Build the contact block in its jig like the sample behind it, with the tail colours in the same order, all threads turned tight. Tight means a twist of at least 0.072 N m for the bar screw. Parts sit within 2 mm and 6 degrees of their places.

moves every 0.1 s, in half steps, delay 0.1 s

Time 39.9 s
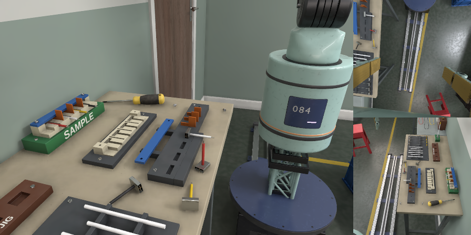C527 R572496308500600500596500471176e604366413

hold
B495500500
B484500500
B468500500
B455501500
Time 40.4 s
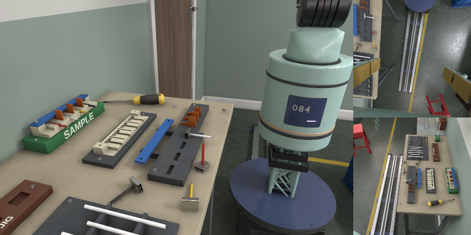C527 R573497312500600501596500471176e605366415

B449501500
B450500500
B458500499
B470501499
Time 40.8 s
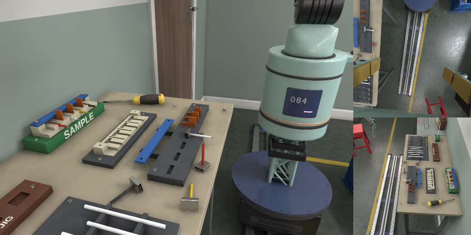C527 R580496332500600500596500471176e611366434

B487501500
hold
hold
hold
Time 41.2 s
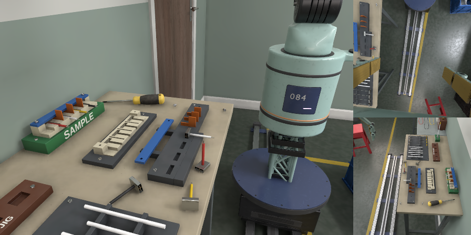C527 R581496337500600499596500471176e613365442

hold
hold
R486512498500490500460
R470528497498478501460
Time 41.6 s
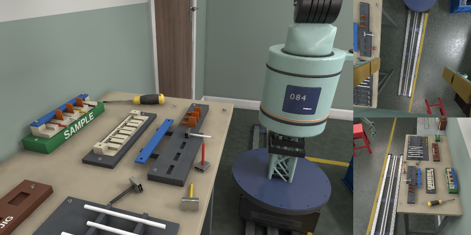C527 R581496337500600500596500471176e613366441

R451548495497464500460
R438560494496454501460
R426568491494448502460
R423570491494446502460
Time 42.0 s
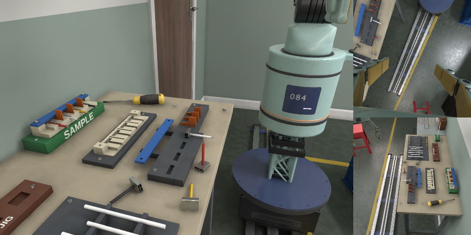C527 R570507336500600498600500500130e608368437

R423570491494446505460
R421572492494446505460
R424570492493446508460
R424570492493446508460
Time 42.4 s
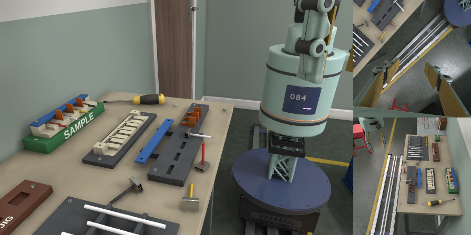C527 R554522334501600495592501539072e597375430

R426570491493446508460
R424570492493446508466
R422570494493446508500
R424570492494446509500
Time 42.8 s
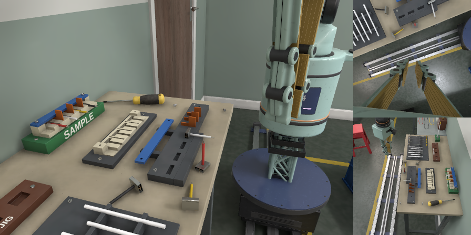C527 R538537332501600492569506572017e586382423

R423572491494446509500
R424570490493446510500
R426568491493448510500
R431562492493450510500
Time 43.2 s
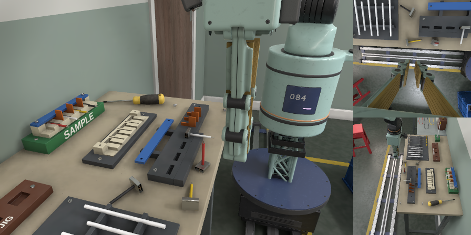C527 R522552331500599488535511593017e574392417

R445550494494462509500
R465532497495476506500
R486514498498488504500
hold
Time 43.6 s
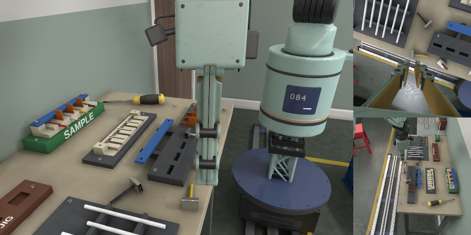C527 R512561330500599486510514598017e565399413

hold
hold
R489508498
R479516499498500501500
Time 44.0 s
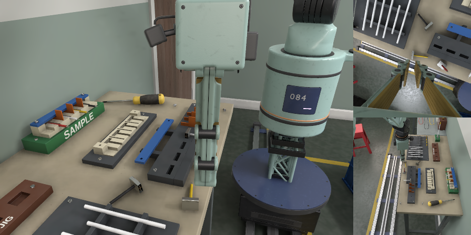C527 R512562330499599486510514598017e565399413

R470528497498500501500
R472534496
R482542493
R494540495
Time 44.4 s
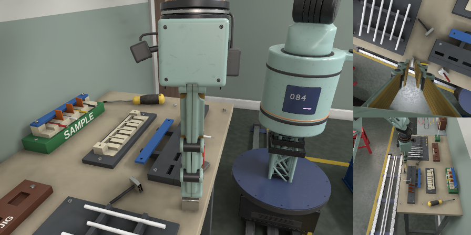C527 R506568329499599485510515598017e561404411

R500524497500500503500
R502508499
hold
R500500500
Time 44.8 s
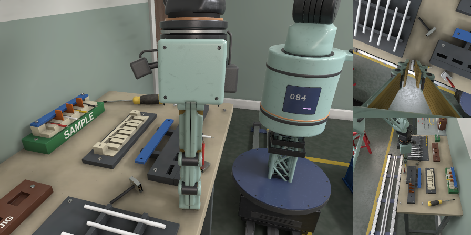C527 R506572328498599485509515598017e559407409

hold
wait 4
R499500498500500500483
hold
R500500500
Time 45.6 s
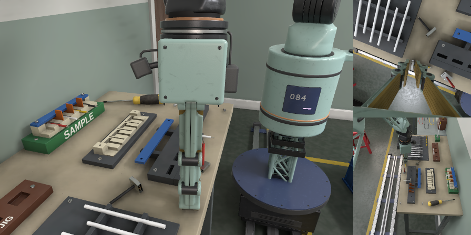C527 R506572328498599485509515598017e559407409

hold
hold
hold
R500488500
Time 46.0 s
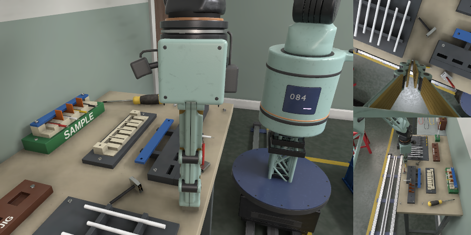C527 R506572328498599485509515598007e559407409

R500468500
R492456513500510497500
R478462537502528496500
R462478559504546492500
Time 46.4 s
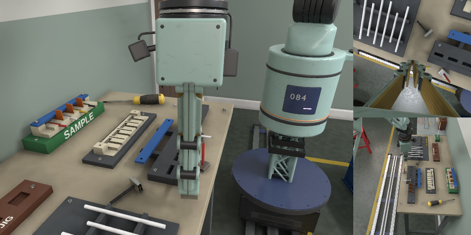C527 R505565330497599485515515598007e560404411

R454488575506558491500
R447494583506564491500
R447496586507566492500
R447496586508566494500
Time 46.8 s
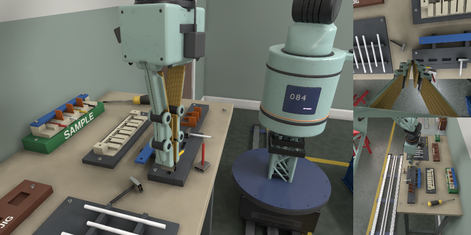C527 R495563346499599488555511583007e556400420

R449496584508566494500
R447494586508566494500
R447494586509566496500
R449496584509566496500
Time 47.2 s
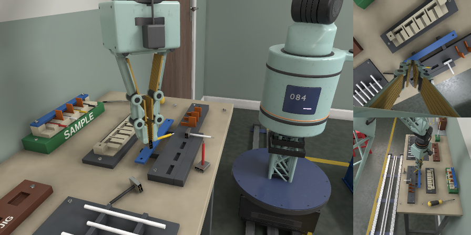C527 R484562364499600492588504547007e549398428

R449496584509566498500
R446496584509566498500
R447496583509566498500
R452502576509558498500
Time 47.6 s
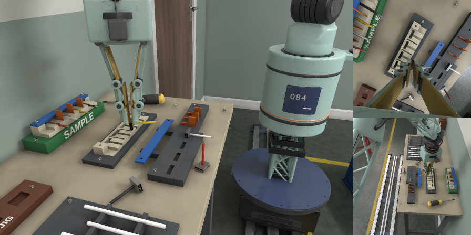C527 R473561382500600497600500500007e543397437

R462510562507548500500
R475518539506530501500
R489526516504514502500
R498520501
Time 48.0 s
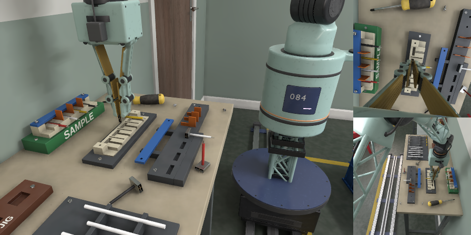C527 R466564393501600500595499470007e537399442

R502512499
R500502500
hold
hold
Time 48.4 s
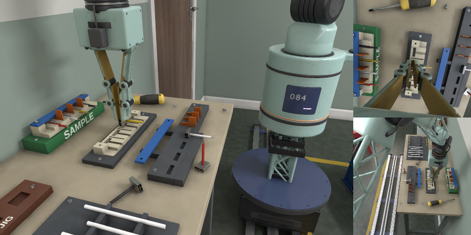C527 R466566393500600501595500469007e537400441

hold
R502502499500500503500
R502504496
R502506499
R500508500
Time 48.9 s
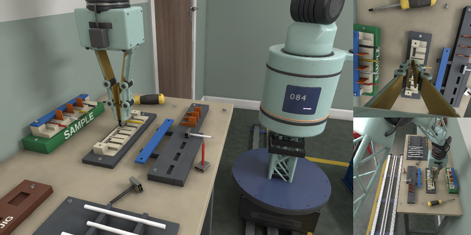C527 R466566393499600501595501469007e537400441

R500508500
R500510500
R500510500
R500510500
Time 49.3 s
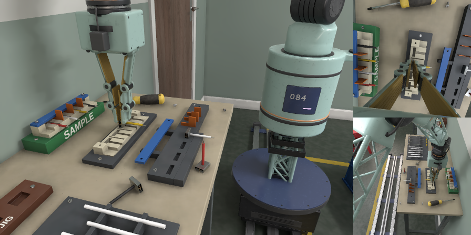C527 R466568393499600501595501469007e536401440

R500510500
R500510500
R500508500
R500506500
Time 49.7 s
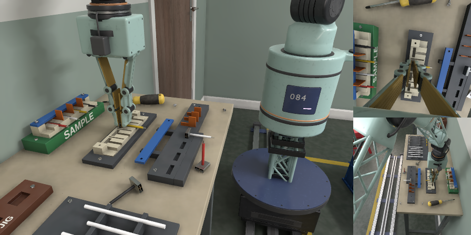C527 R466570393499600501595501469007e536402440

hold
hold
hold
R500500500501500502510
R500500500501500502509
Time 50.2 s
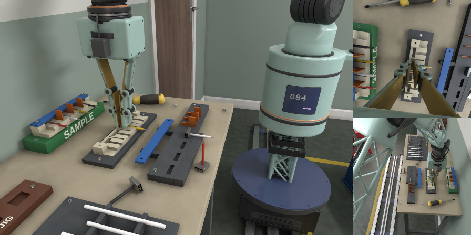C527 R466571393499600501595501469007e535402439

R500500500500500500500
hold
R500494500
R500476500
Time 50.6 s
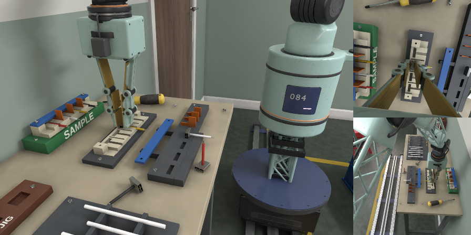C527 R466570393499600501595502470016e536402439

R515464494
R539464483
R564474472
R581480464
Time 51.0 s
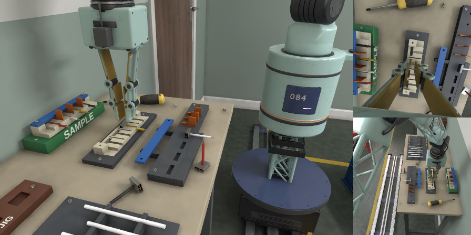C527 R470565391499600501595502469016e540398440

R593486460500500497500
R596488457
R593490457
R590490459
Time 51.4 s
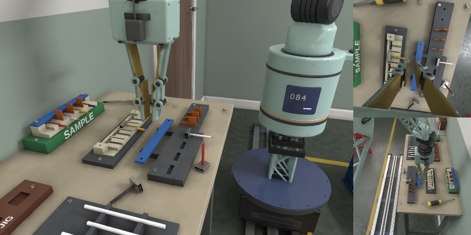C527 R488561383498600501595502469016e552392436

R576490468499500496500
R555492476
R531496484
R512500493499500496500
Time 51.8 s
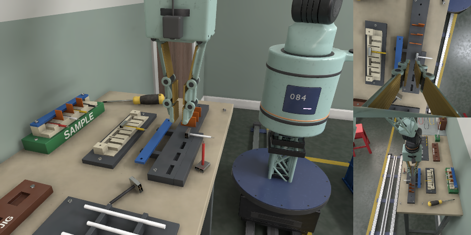C527 R504559376498600501595502469016e561388433

hold
hold
hold
R503508510
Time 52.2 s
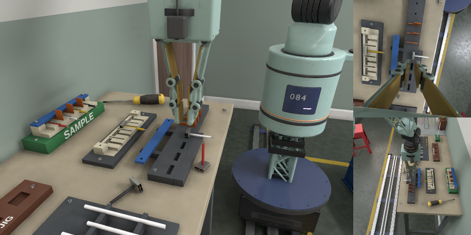C527 R506559375500600501595501469016e561388432

R507516520
R508528524
R508536524499500498500
R505542516
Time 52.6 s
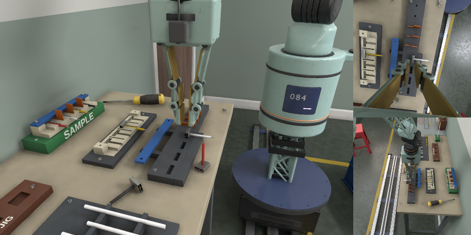C527 R507562379500600501595500469016e560388433

R502538506
R500524500
R500510500
hold
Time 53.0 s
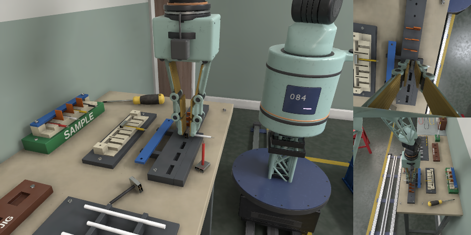C527 R507570381501600500595499469016e557391431

hold
R500500500500500500484
hold
hold
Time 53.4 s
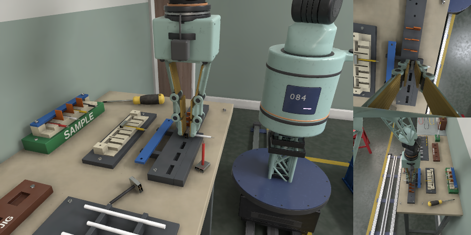C527 R507570381501600500595499469015e557391431

hold
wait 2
R500496500
R500478500
R496460501
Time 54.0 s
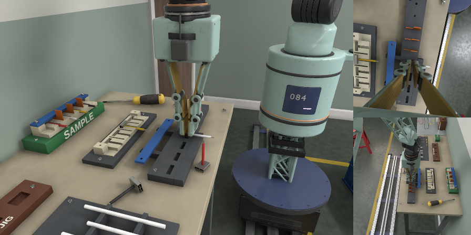C527 R507570381501600500595499469007e557391431

R471458502
R442472504
R418486505
R407494503
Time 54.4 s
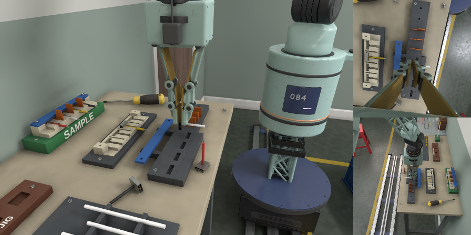C527 R501562381501600500595500469007e557389435

R401498505
R399500506
R399498506
R402500507
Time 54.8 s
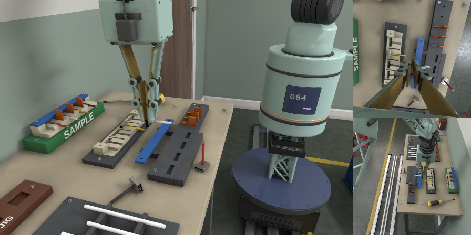C527 R481561382503600500595498469007e546396436

R420508503
R440516503499500506500
R468524501
R488524501
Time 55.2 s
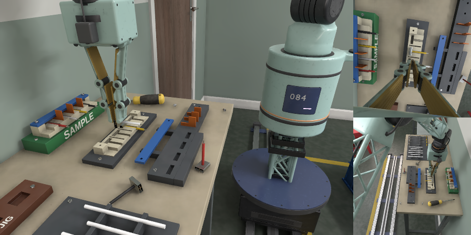C527 R464562383502600500595498469007e536403437

R500518500
hold
hold
hold
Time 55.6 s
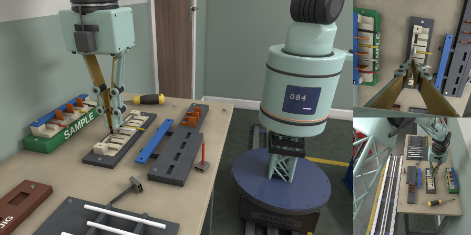C527 R463566383500600500595500469007e535405436

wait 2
R500502500
R502502499
R502504499
R502504499
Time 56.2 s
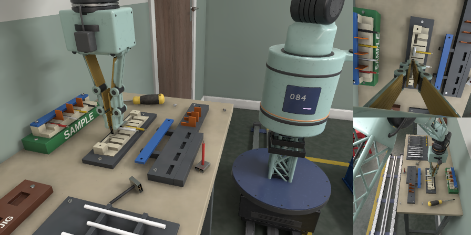C527 R463566383500600500595500469007e535405436

R500508500
R500508500
R500510500
R500508500
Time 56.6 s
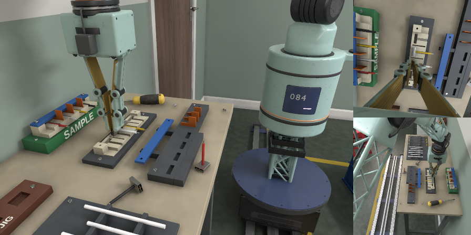C527 R463567383500600500595500469007e535405435

R500510500
R500508500
R500510500
R500508500
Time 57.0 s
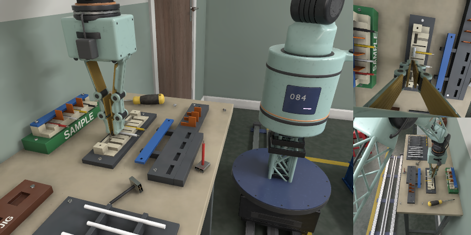C527 R463569383500600500595500469007e534406435

R500508500
hold
hold
R500502500500500500510
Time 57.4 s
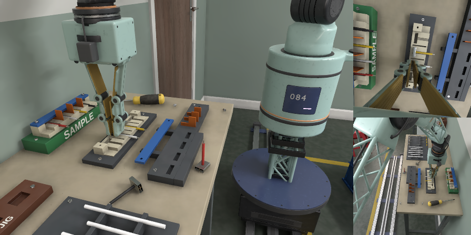C527 R463571383500600500595500469007e534407434

R500502500500500500509
hold
hold
hold
hold
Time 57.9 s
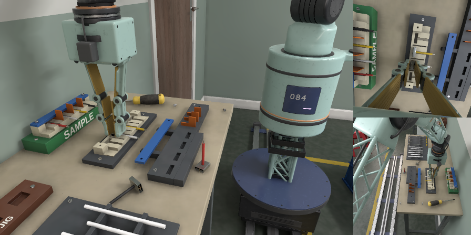C527 R463570383500600500595500469016e534407434

R500498500
R500484500
R500468497500504500500
R505464486502520499500
R508474474503538498500
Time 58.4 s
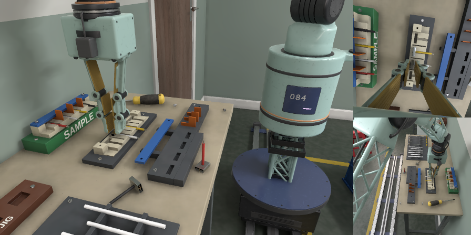C527 R463567383500600500595500468016e535405435

R511486462505556496500
R512494453505566496500
R514498449506572498500
R515498451506572498500
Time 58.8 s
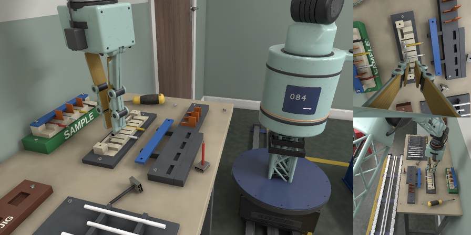C527 R465563375503600502577499436016e536406431

R517498449504572499500
R514498449504572499500
R515498451506572498500
R515498451507572500500
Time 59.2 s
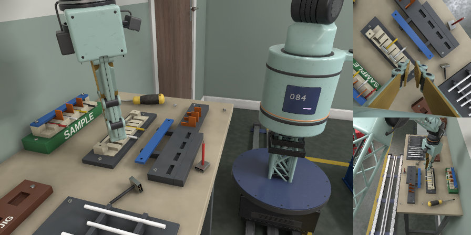C527 R468563365505600505534503406016e537411424

R514500452507572500500
R515498451507572502500
R515498451507572502500
R515498451508570501500
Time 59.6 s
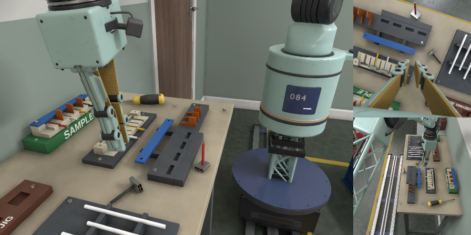C527 R472562354508599507481509402016e538416417

R512498453508566501500
R513498458508562501500
R510500467507548502500
R506500478504530502500
